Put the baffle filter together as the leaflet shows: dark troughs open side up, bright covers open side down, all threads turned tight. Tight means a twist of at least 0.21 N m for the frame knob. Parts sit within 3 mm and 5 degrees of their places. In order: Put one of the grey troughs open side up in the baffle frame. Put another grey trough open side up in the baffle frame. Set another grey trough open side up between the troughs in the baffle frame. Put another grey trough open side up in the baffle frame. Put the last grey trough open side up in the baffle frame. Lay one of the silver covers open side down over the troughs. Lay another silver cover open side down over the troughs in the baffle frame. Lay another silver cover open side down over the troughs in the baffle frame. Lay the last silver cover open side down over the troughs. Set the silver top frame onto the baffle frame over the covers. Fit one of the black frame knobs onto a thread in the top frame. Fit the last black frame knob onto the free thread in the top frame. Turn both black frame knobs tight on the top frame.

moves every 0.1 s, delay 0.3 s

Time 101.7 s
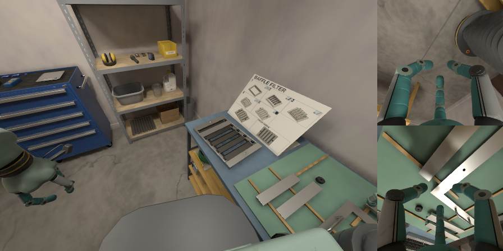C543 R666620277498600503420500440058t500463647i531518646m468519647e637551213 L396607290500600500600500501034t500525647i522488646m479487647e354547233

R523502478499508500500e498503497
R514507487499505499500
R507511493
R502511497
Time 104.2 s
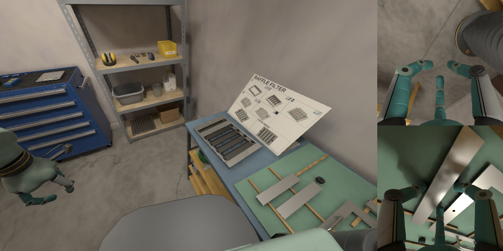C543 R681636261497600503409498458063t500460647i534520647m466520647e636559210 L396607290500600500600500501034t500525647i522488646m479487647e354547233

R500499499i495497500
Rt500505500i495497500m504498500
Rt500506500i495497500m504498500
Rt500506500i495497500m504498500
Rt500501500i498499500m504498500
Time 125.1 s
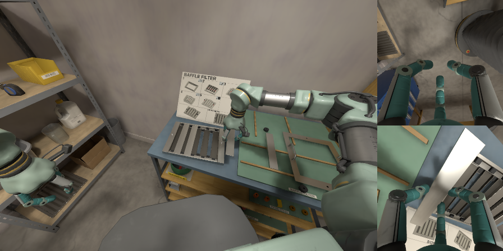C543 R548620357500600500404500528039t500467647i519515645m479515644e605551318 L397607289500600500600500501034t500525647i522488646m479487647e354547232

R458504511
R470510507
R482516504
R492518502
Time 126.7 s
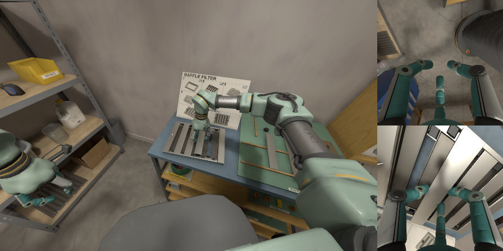C543 R515632367500600500403500522039t500467647i520514645m479514645e575559332 L397607289500600500600500501034t500525647i522488646m479487647e355547232

hold
R502499499
R503499498i497492497m502493498
Ri495494497m504495498
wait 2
R500501498
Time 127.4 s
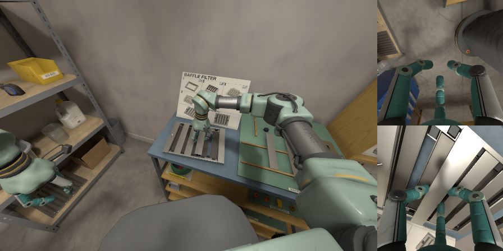C543 R515632367500600500403500522039t500467647i520514645m479514645e575560332 L397607289500600500600500501034t500525647i522488646m479487647e355547232

R500504498499501499500
R499507497498501498500
R499507497
R500504499499500499500
R501502502
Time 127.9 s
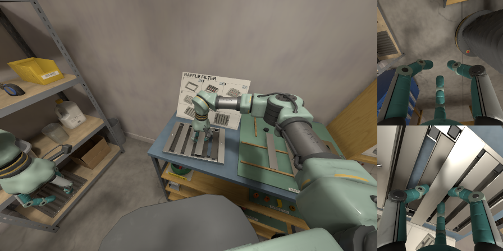C543 R515633366500600500403501523039t500467647i519514645m479514645e575560332 L397607289500600500600500501034t500525647i522488646m479487647e355547232

R502502502501500500500
R501504500502500500500
R501505498503500499500
R501505498503500499500
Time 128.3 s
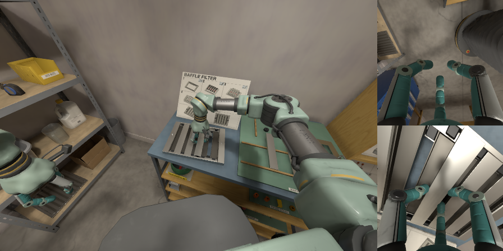C543 R515635366502600498403503523039t500467647i519514645m480514645e573561332 L397607289500600500600500501034t500525647i522488646m479487647e355547232

hold
R501501499502500500500
R501500499501500500500
hold
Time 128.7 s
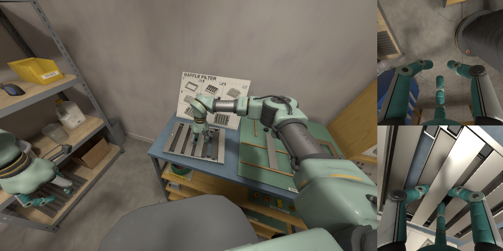C543 R515637366503600501403503523039t500467647i519514645m480514645e573562332 L397607289500600500600500501034t500525647i522488646m479487647e355547232

hold
R502500499t500506499i498497499m502497499
Rt500500501i499500500m501500500
Rt500498500i501501500m499501500
R503500498t500497499i503501500m497501500
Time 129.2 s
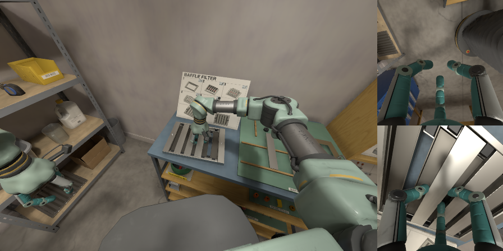C543 R515637367503600502403503523039t500467647i519514645m480514645e573562332 L397607289500600500600500501034t500525647i522488646m479487647e355547232

Rt500497499i504502500m496502500
R503499498t500496500i510504501m491503501
R502494499t500499500i513504502m489503501
R502487499t500501500i513503502m489502501
R502474498i510502501m494501501
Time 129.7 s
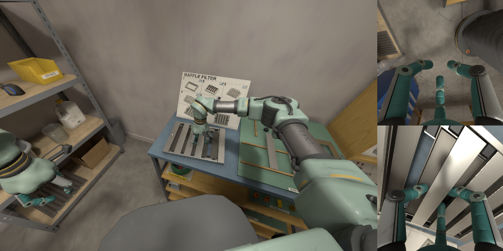C543 R515638366503600502403503523043t500464647i520515644m479516645e574562332 L397607289500600500600500501034t500525647i522488646m479487647e355547232

R505463497i502500501m499500501
R516460495i498499500
R529464493500501500500m502499500
R546475490500501499500e538480487
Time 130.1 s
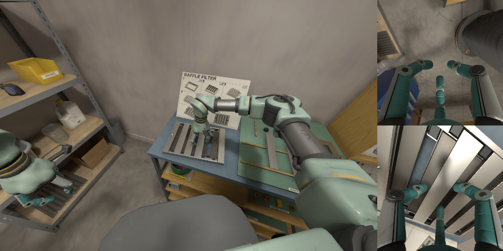C543 R516634366503600502403503523061t500463647i534519646m466519646e574560332 L397607289500600500600500501034t500525647i522488646m479487647e355547232

R560485488500502499500
R571494487501502499500
R576498486501502499500
R578499485501502498500
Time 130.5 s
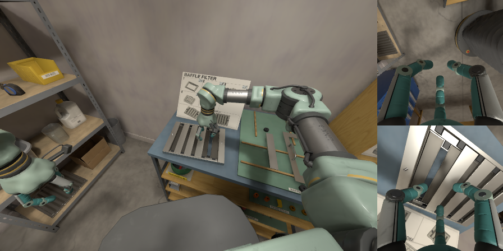C543 R524622364504600502403503524059t500463647i532519647m468518647e584552329 L397607289500600500600500501034t500525647i522488646m479487647e355547232

R578499484
R578499484501502499500
R578499485501502499500
R576499485501502498500
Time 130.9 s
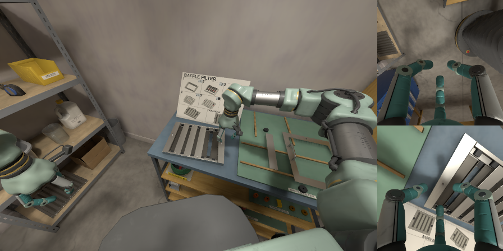C543 R550621359505600504404504526058t500463647i532518647m468518647e605550318 L397607289500600500600500501034t500525647i522488646m479487647e354547232

R573499486500502498500
R565499487500502498500
R557499489
R544500491501502499500
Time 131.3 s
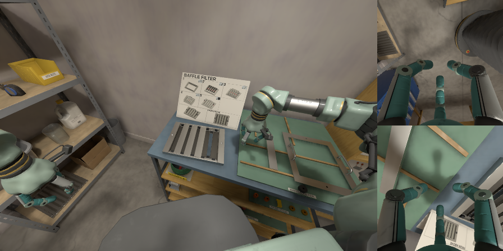C543 R578621354506600505404505529058t500463647i532518647m468518647e623551301 L396607289500600500600500501034t500525647i522488646m479487647e354547232

R532502493
R520507495
R512511497
R505510499
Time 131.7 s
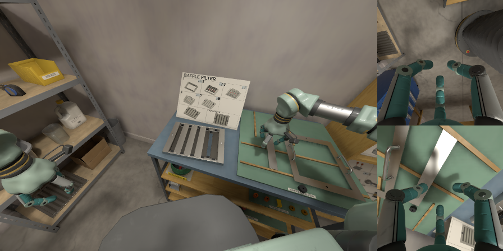C543 R599621350508600505405506531058t500463647i532518647m468518647e631552288 L396607289500600500600500501034t500525647i522488646m479487647e354547232

R502507500
hold
R500500499
hold
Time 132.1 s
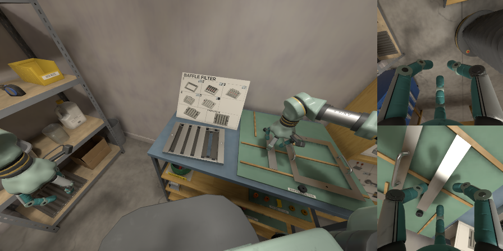C543 R605624349508600505405506531058t500463647i532518647m468518647e633553285 L396607289500600500600500501034t500525647i522488646m479487647e354547232

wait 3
R499499499
hold
hold
R499498499
hold
hold
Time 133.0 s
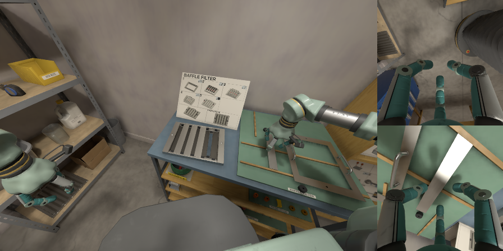C543 R605626350508600505405506532058t500463647i532518647m468518647e633554285 L396607289500600500600500501034t500525647i522488646m479487647e354547232

R500506498501500502500t500497500i502502500m497502500
R501514496501500504500
R502520495501500505500i502501500
R502521496501500505500
R502519498
R501515499
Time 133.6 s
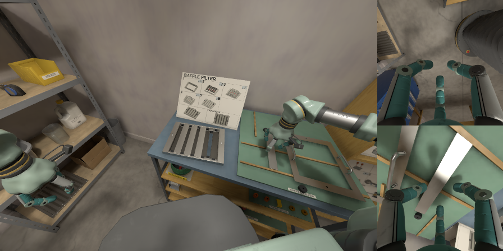C543 R605627349507600506405505531061t500462647i533519647m467519647e633554285 L396607289500600500600500501034t500525647i522488646m479487647e354547232

R500509499
hold
hold
hold
